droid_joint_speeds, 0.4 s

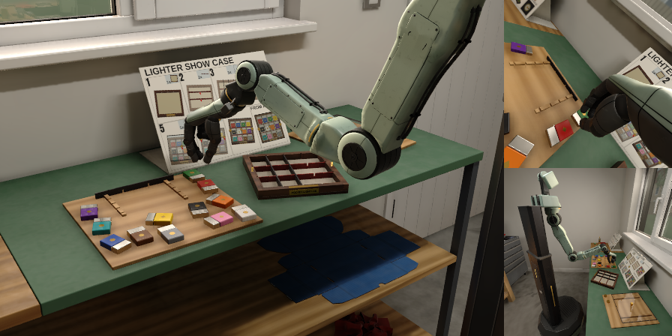R joints 42 15 97 12 -72 -16, 567 -354 85, 6 -2 -100, 91 -42 7, 10, tips 19 42 148, 31 71 150, 8 71 150, -14 49 79. Torso joints 684. Base. Camera 339 965 629, 7 -91 -40, -100 -8 1

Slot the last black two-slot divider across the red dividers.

[-0.63, 0.38, -0.63, -0.98, 0.21, 1.39, 0.91, 0.000, 0.000, 0.000, 0.000, 0.000, 0.000, 0.000, 0.000, 0.000, 0.000, 0.000, 0.000, 0.000, 0.000, 0.000, 0.000]
